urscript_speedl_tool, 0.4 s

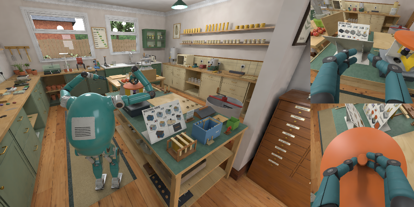R -254 424 1467, -20 76 61, 95 0 31, 19, tips 0 -18 145, 12 18 146, -12 17 146. L -625 402 1580, 70 36 62, 67 0 -75, 25, tips 0 21 146, 12 -20 147, -12 -20 147. Base. Camera 792, 0 43 90, 100 1 0

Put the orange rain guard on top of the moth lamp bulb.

speedl(in_tool([-0.028, -0.001, 0.030, 0.00, 0.00, 0.00]), a=5) # right
rq_move(247) # right
set_thumb([0.000, 0.000, 0.000]) # right
set_index([0.000, 0.000, 0.000]) # right
set_middle([0.000, 0.000, 0.000]) # right
speedl(in_tool([0.000, 0.000, 0.000, 0.00, 0.00, 0.00]), a=5) # left
rq_move(206) # left
set_thumb([0.000, 0.000, 0.000]) # left
set_index([0.000, 0.000, 0.000]) # left
set_middle([0.000, 0.000, 0.000]) # left
set_base([0.000, 0.000, 0.000])
